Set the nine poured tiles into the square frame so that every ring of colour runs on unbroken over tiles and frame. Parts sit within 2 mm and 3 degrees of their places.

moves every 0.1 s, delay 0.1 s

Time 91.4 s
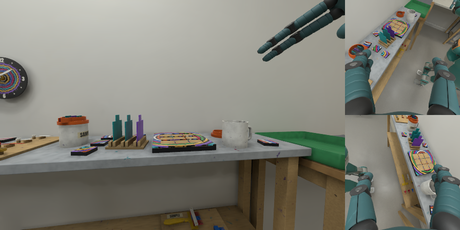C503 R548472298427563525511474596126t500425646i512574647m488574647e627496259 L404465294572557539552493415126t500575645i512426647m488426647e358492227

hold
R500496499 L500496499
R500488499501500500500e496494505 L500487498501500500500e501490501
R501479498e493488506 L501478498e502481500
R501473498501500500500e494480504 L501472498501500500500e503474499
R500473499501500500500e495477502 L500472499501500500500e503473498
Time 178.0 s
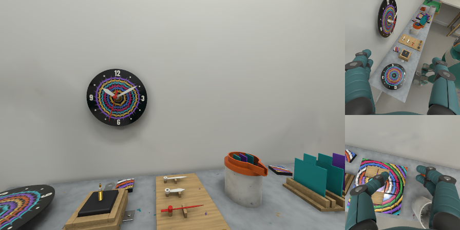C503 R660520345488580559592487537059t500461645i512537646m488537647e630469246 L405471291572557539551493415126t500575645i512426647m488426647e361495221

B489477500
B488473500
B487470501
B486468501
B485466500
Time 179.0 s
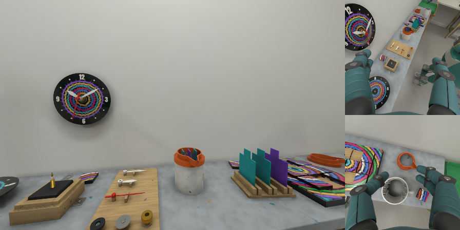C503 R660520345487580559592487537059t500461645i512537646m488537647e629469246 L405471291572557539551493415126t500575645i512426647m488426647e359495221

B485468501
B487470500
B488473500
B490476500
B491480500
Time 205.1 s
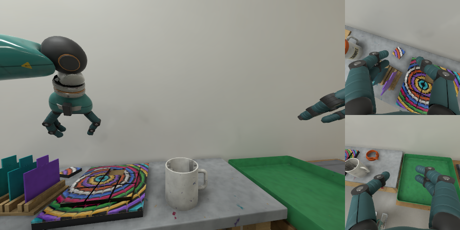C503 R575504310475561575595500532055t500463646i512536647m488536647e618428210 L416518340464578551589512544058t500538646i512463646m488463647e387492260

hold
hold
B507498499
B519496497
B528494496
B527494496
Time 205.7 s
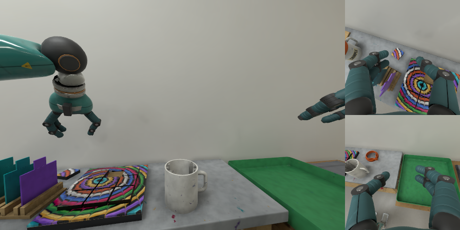C503 R575504310475561575595500532055t500463646i512536647m488536647e618428211 L416517340464578551589512544058t500538646i512463646m488463647e387493262

B515496498
hold
hold
hold
hold
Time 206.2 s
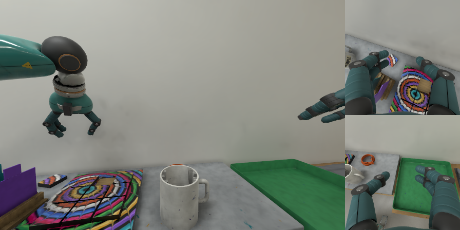C503 R575504310475561575595500532055t500463646i512536647m488536647e618428211 L416517340464578551589512544058t500538646i512463646m488463647e387493261

hold
hold
hold
hold
hold
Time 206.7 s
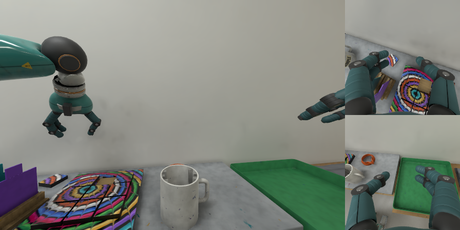C503 R575504310475561575595500532055t500463646i512536647m488536647e618428210 L416518340464578551589512544058t500538646i512463646m488463647e387493260

L492508500500496500500e496497498
L483516499500492500500e494496496
L479526498500487500500e496498496
L478534498500484500500e500502499
L479538499499482500500e504510501
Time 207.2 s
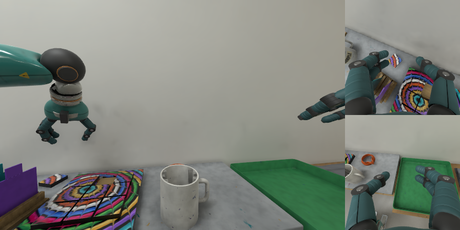C503 R575504310475561575595500532055t500463646i512536647m488536647e618428210 L410525340459578546583512554058t500538646i512463646m488463647e385492259

L480539499499482500500e506510504
L483533499500485500500e505505503
L486527499500488500500
L488520499500491500500
L491516499500494500500
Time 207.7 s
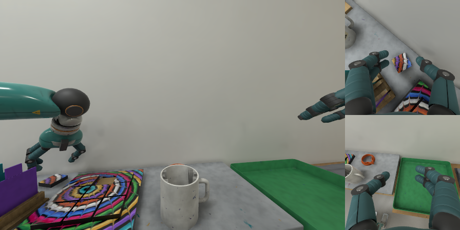C503 R575504310475561575595500532055t500463646i512536647m488536647e618428210 L399544339447579531563512576058t500538646i512463646m488463647e388496260

L496508499
hold
hold
hold
hold
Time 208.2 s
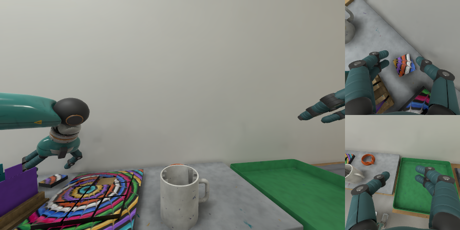C503 R575505310475561575595500532055t500463646i512536647m488536647e618428210 L397548338446579528559512580058t500538646i512463646m488463647e388498260

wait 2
L500508501500499501500
L500516501
L500516501
L500510500t500496500i500504500m500504500
L500506500t500488500i500512500m500512500
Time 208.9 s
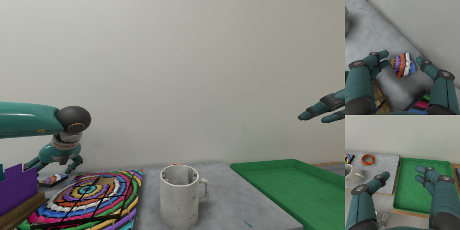C503 R575505310475561575595500532055t500463646i512536647m488536647e618428210 L397553339445579527558513580058t500538646i512463646m488463647e390500260

L500503500t500488500m500512500
Lt500495500i500503500m500504500
Lt500499499m500501499
Lm500502499
Lt500496499i500502500m500506499
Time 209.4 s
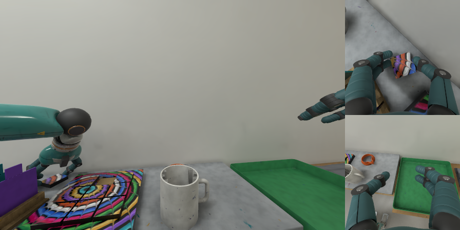C503 R575505310475561575595500532055t500463646i512536647m488536647e618428210 L397554339445578528558513580045t500531646i512470646m488468647e390501260

L500500499
L500494499
L500485500
L500471501
L503462500500499500500
L519462499500495500500e507474512
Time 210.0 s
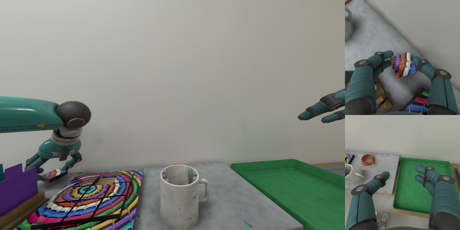C503 R575504310475561575595500532055t500463646i512536647m488536647e618428210 L397548339445579528558513580043t500531645i512473646m488468647e389497261

L537469498501492500500e520469522
L549481498501488500500e533469527
L555492498501485500500e544473528
L556502498502484500500e551478526
R500500500 L554509498502485500500e554482522
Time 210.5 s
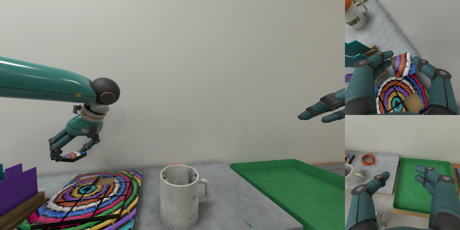C503 R575504310475561575595500532055t500463646i512536647m488536647e618428210 L417534337441578519543511589043t500531645i512473646m488468647e402482272

L547513498502487500500e550489516
L537516498501491500500e541500510
L524518498500494500500
L513516499500497500500
L505510500
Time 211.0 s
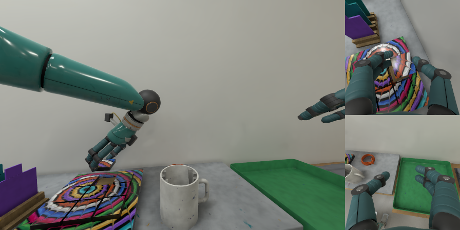C503 R575504310475561575595500532055t500463646i512536647m488536647e618428210 L440542336438578507523509597043t500531645i512473646m488468647e427479280

L502503500501500499500
hold
L500500500500500500500
hold
hold
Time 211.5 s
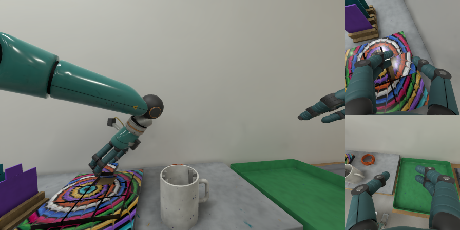C503 R575504310475561575595500532055t500463646i512536647m488536647e618428210 L441544336438578507522509597043t500531645i512473646m488468647e428481280

hold
L499507501501499500500
L499514503501498500500
L500514502
L500507501
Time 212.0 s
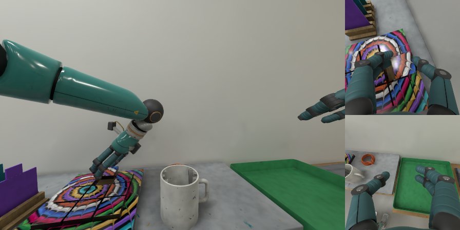C503 R575505310475561575595500532055t500463646i512536647m488536647e618428210 L441548337438578506520508598043t500531645i512473646m488468647e430483280

L500503500
L500502500t500497500m500505499
Lt500499500m500502500
L500499500t500501500i500499500m500499500
L500499500500499500500t500502500i500497500m500498500
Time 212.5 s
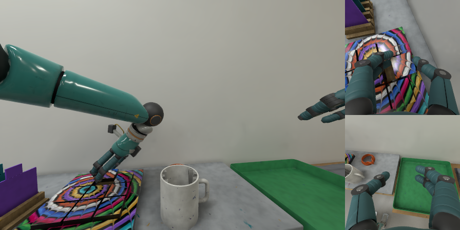C503 R575504310475561575595500532055t500463646i512536647m488536647e618428210 L441550337438578506520508598043t500531646i512473646m488468647e430484280

Lt500503500i500496500m500496500
Lt500504500i500495500m500495500
Lt500504500i500494500m500498500
hold
L500499501498500500500
